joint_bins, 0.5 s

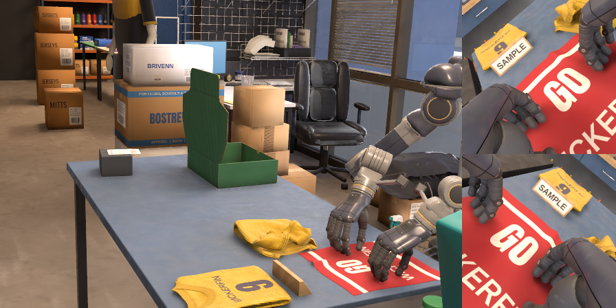R joints 51 44 -91 111 26 -72 44, 454 -72 816, -1 12 -99, 97 25 2, 34, tips 15 22 125, 21 71 126, 4 71 125, -12 72 121, -28 73 109. L joints 44 24 -70 111 17 -79 23, 458 72 815, -1 -12 -99, -97 26 -2, 34, tips 15 -22 124, 21 -71 125, 4 -71 125, -13 -73 121, -28 -74 109. Torso joints 522. Base. Camera 1328 1074 1385, -41 -88 -23, -91 41 3

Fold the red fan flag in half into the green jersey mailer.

128 128 128 128 128 128 128 94 129 127 127 128 128 128 128 129 128 128 128 128 128 128 128 127 129 128 128 127 128 128 66 128 124 127 128 132 128 128 132 127 128 133 128 128 134 128 128 128 128 128
